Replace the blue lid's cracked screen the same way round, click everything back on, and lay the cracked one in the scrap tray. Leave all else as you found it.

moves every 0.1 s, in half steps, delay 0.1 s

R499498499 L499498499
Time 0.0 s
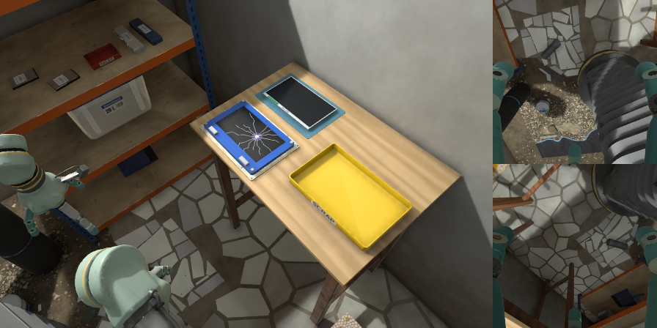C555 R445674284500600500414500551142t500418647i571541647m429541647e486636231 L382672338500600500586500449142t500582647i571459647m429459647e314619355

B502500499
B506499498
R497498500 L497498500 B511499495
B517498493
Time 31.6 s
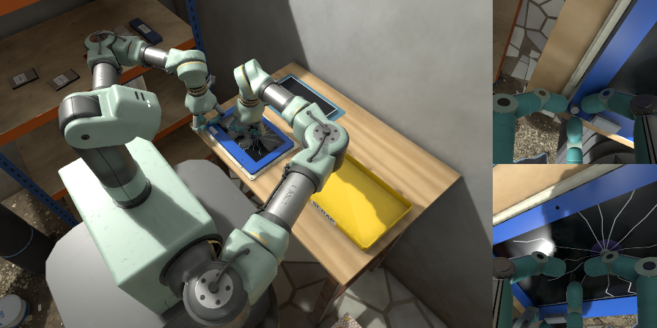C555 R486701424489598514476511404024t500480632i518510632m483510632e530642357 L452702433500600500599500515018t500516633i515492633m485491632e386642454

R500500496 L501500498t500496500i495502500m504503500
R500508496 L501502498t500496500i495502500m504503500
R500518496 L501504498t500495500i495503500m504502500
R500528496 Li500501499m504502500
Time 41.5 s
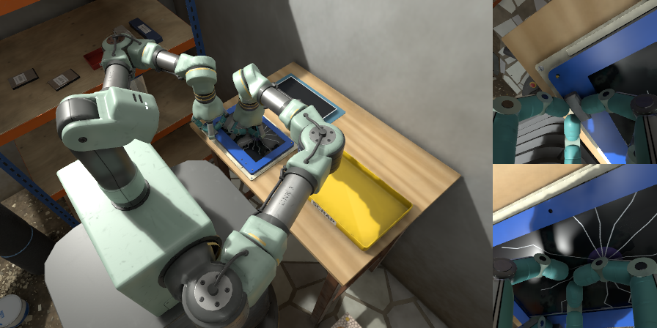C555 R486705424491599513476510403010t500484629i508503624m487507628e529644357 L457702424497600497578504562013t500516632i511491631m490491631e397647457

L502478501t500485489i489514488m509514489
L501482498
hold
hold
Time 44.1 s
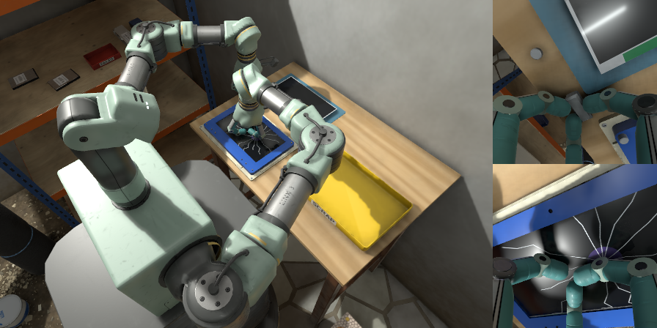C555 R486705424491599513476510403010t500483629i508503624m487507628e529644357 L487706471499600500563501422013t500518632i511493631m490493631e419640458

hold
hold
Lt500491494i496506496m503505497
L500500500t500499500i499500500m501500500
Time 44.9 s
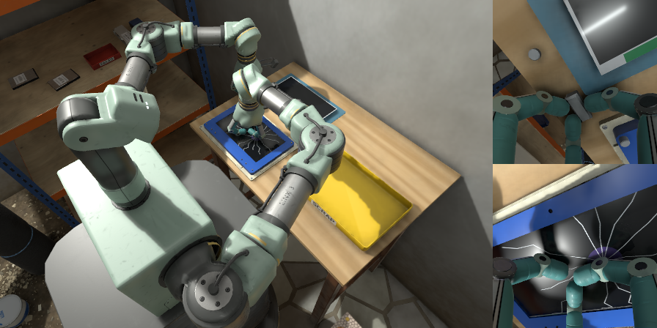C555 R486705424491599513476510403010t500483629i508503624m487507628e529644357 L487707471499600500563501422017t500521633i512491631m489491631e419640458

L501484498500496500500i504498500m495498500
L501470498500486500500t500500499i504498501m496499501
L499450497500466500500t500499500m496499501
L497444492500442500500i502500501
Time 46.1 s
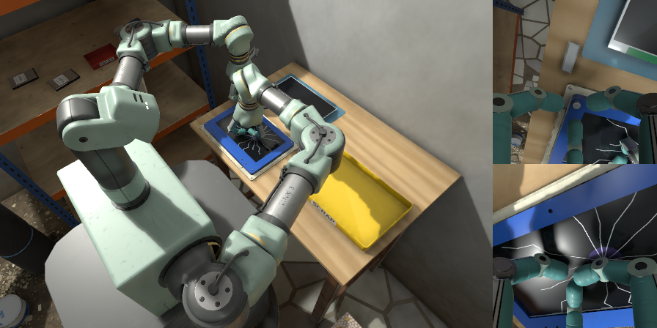C555 R486705424491599513476510403010t500483629i508503624m487507628e529644357 L483698458501600500600499499028t500523633i519489632m481489633e413639458

L499526493500474500500
hold
hold
hold
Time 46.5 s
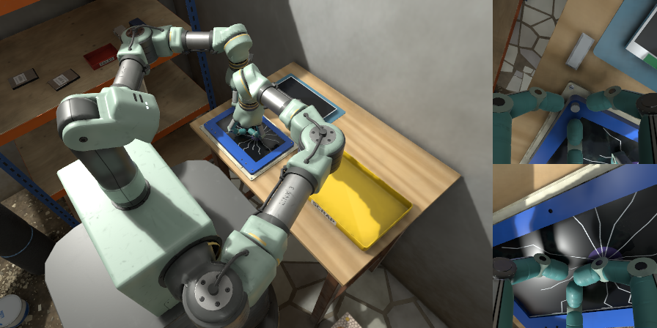C555 R486705424491599513476510403010t500483629i508503624m487507628e529644357 L482702457500600500599499515028t500523633i519489632m481489633e412643458

hold
L501500498t500495500i497502500m504502500
L501502498i496503500
Lt500495500m504502500
Lt500496500i496502500m504503500
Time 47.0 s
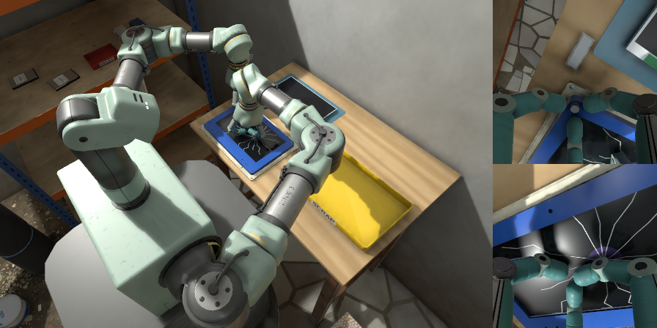C555 R486705424491599513476510403010t500483629i508503624m487507628e529644357 L482702457500600500599499515021t500518633i516491632m484491633e412643458

L500500500t500496500i496502500m504503500
L500502500t500496500i496502500m504503500
L500504500t500496500i496502500m505502500
L500506500t500496500i496502500m505502500
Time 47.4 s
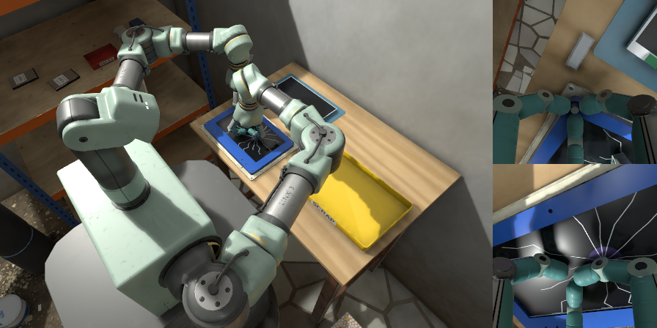C555 R486705424491599513476510403010t500483629i508503624m487507628e529644357 L482702457500600500599499515011t500514633i512493633m488494633e412643458

Lt500495500i496502500m504502500
Lt500499499i498501499m502501499
Lt500496497i494504495m506504495
Lt500493494i489507491m510506491
Lt500492494i489507491m511507491
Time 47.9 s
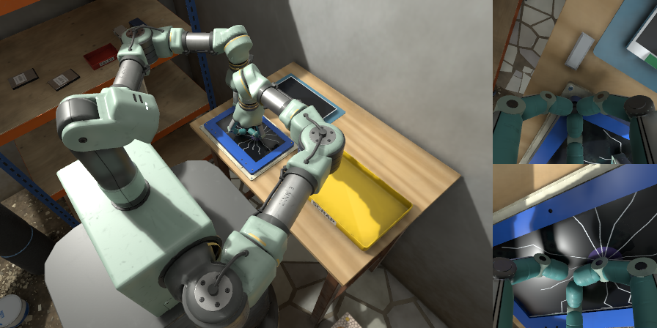C555 R486705424491599513476510403010t500483629i508503624m487507628e529644358 L482703457501600500599499515006t500511632i510494632m491495632e412643458

Lm511506492
L500496500
L500488500
L500480500
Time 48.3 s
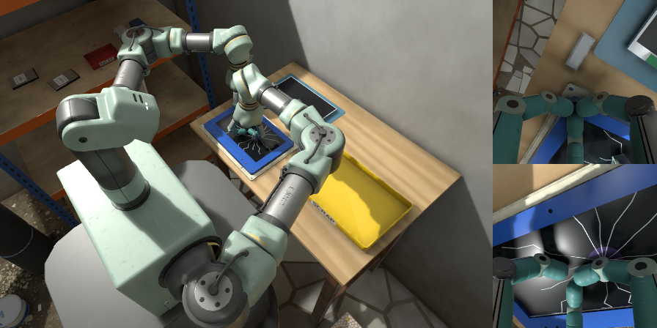C555 R486705424491599513476510403010t500483629i508503624m487507628e529644358 L482703457500600500599499515005t500511631i509495632m491495631e412643458

L500474500
L500472500
L500476500
L501488498
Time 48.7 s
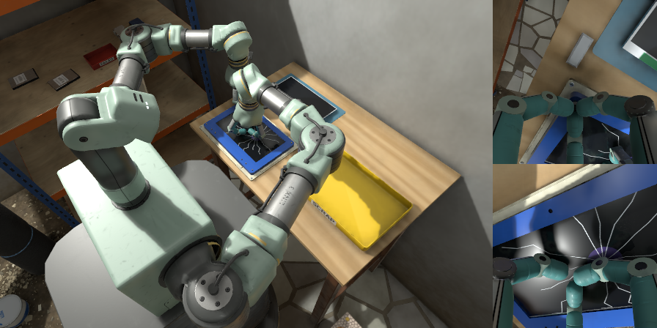C555 R486705424491599513476510403010t500483629i508503624m487507628e529644357 L482699457501600500599499515004t500511632i509495632m492495632e412642458

hold
hold
hold
L519490521
L541482547
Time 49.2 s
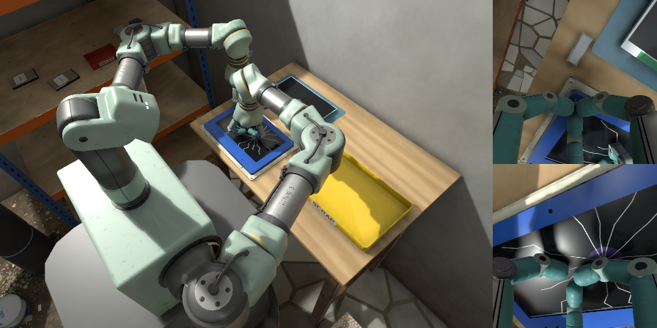C555 R486705424491599513476510403010t500483629i508503624m487507628e529644357 L482698457501600500599499515004t500511632i509495632m492495632e412641458

L570482581
L590488602
L597494612
L597496612
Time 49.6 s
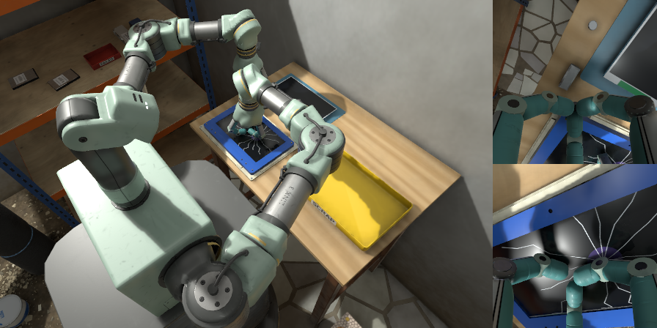C555 R486705424491599513476510403010t500483629i508503624m487507628e529644357 L490696466500600500599500515004t500511632i509495632m492495632e421639458

L586508601
L576526588
L561544571502500501500i488505491m510507491
L539556547
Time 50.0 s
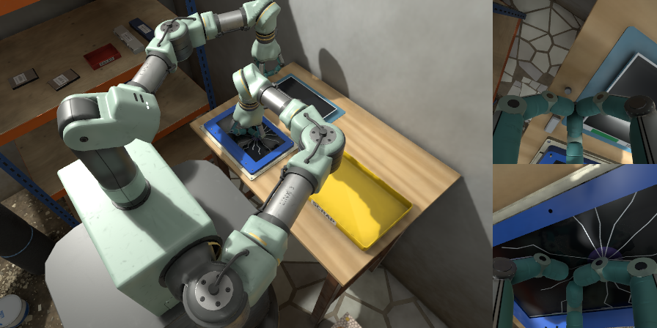C555 R486705424491599513476510403010t500483629i508503624m487507628e529644358 L504697483500600499599500515004t500511632i509496632m492495632e441638453

L520554524
L505538509
hold
hold
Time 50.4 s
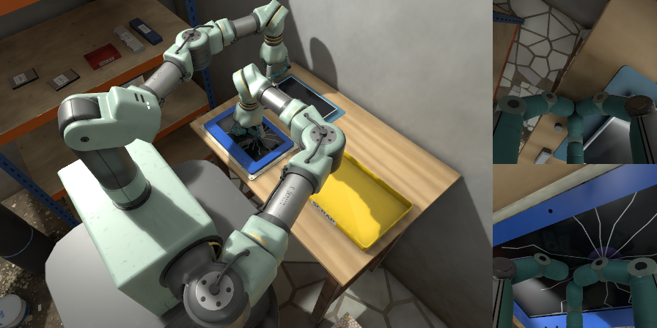C555 R486705424491599513476510403010t500483629i508503624m487507628e529644358 L509705489500600499599501515004t500511632i509495632m492496632e452643449

L501502498
hold
Lt500494496i490505492m510506492
Lt500497498i495502497m505503497
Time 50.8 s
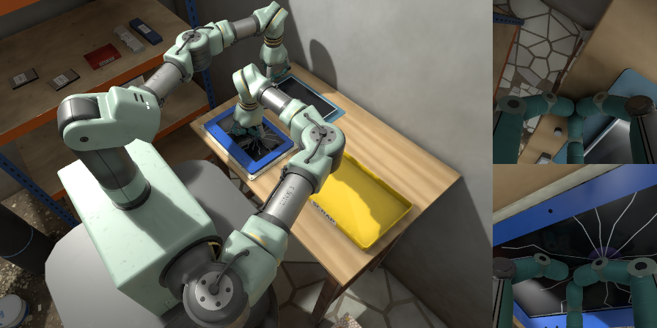C555 R486705424491599513476510403010t500483629i508503624m487507628e529644358 L509706489500600500599500515004t500511632i509495632m491496632e452643449

Lt500501500i501500500m500499500
L499502497t500502500i502499500m498499500
Lt500503500i503499500m497498500
Lt500507500i506496500m493496500
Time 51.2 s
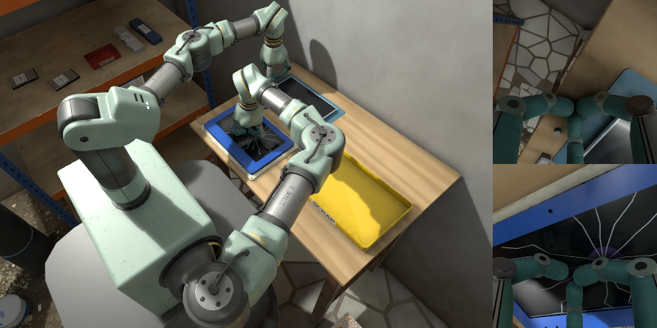C555 R486705424491599513476510403010t500483629i508503624m487507628e529644358 L509706489500600500599500515005t500511632i509495632m492495632e452643449

Lt500514500i513493500m487492500
L500484500500508500500t500514501i512493501m487492501
L501464498500520500500
L493446491500544500500
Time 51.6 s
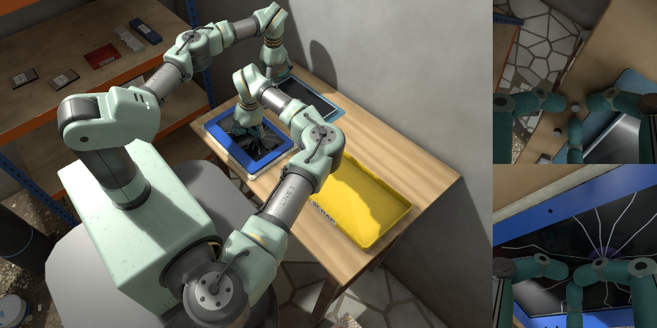C555 R486705424491599513476510403010t500483629i508503624m487507628e529644358 L509706489500600500599500514030t500524632i520489632m481489632e451643449

L485438479500568500500t500501500i502498500
L468450458500586500500
L452470439500596500500
L439488423500598500500
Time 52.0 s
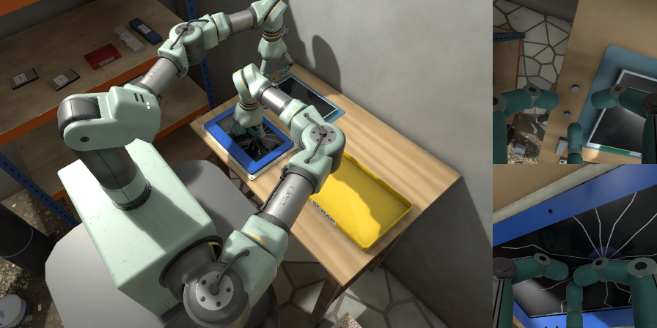C555 R486705424491599513476510403010t500483629i508503624m487507628e529644358 L508698487500600500599500485039t500528633i524486633m476486633e447638451

L431496415500600500500
L430498413497600501500
L431498411497600501500
L433500411497600501500
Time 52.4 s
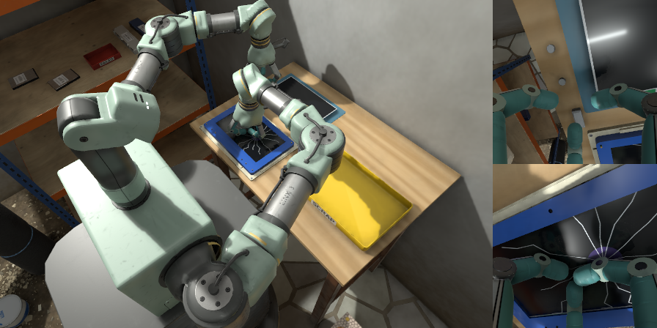C555 R486705424491599513476510403010t500483629i508503624m487507628e529644357 L499696476501600501581500442040t500528633i524486633m476486633e430635456

L433500411499598502500
L438506420500598500500
L443518429499598502500
L461532449497584501500
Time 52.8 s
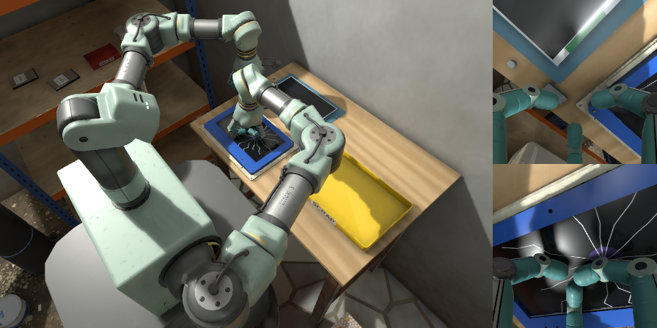C555 R486705424491599513476510403010t500483629i508503624m487507628e529644357 L487697461500600501533501406040t500528633i524486633m476486633e417633458

L478542469497562501500
L490538487497536501500
L500524496500518500500
hold
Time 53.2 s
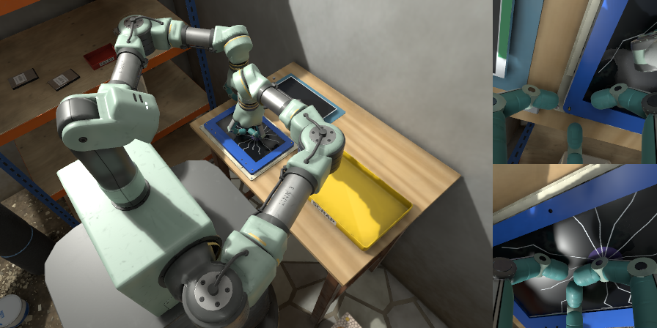C555 R486705424491599513476510403010t500483629i508503624m487507628e529644357 L482701455500600500497500400040t500528633i524486633m476486633e412635458

L501502498500502500500
hold
L500500500
hold
hold
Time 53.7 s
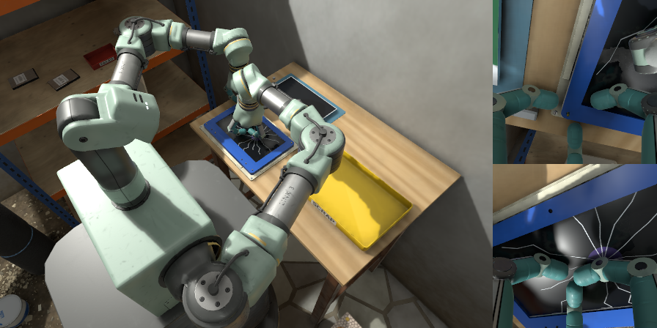C555 R486705424491599513476510403010t500483629i508503624m487507628e529644357 L482703455500600500492500400040t500528632i524486633m476486633e412636458

L501500503
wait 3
Lt500498501i499501500m502501500
Lt500489500i491505500m509505500
Lt500487500i490506500m511506500
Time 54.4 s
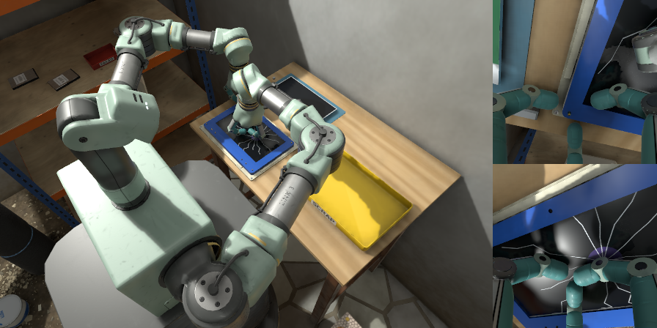C555 R486705424491599513476510403010t500483629i508503624m487507628e529644357 L482703455500600500492500400038t500527633i524486633m477487633e412636458

Li490506500m511506500
Lt500503499i499501498m502501498
Lt500501497i498501496m505504494
Lm505503494
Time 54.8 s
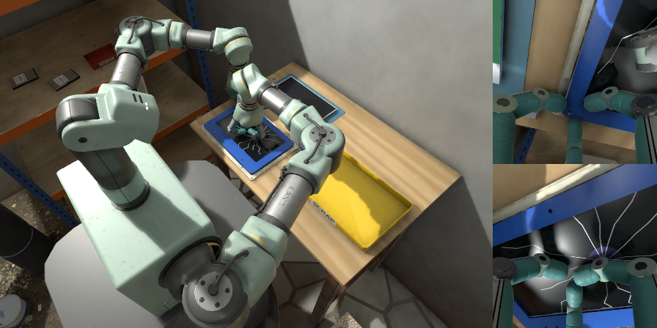C555 R486705424491599513476510403010t500483629i508503624m487507628e529644358 L482703455500600500492500400024t500521633i516491633m482489634e413636458

Lt500496499i496502499m507504497
Lm507504497
L501496498502500501500t500495499i495503499m508505496
L501494498503500503500t500495498i494504497m509506494
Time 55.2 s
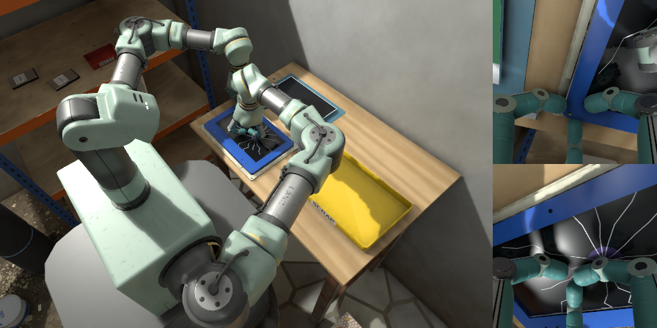C555 R486705424491599513476510403010t500483629i508503624m487507628e529644358 L482703455500600500492500400023t500520632i516490632m482490633e413636458

L501490498505500504500m510507493
L501488498507500505500t500494497i493505496m511507493
L501486498507500505500
L501484498507500505500t500493496i491506494m512508492
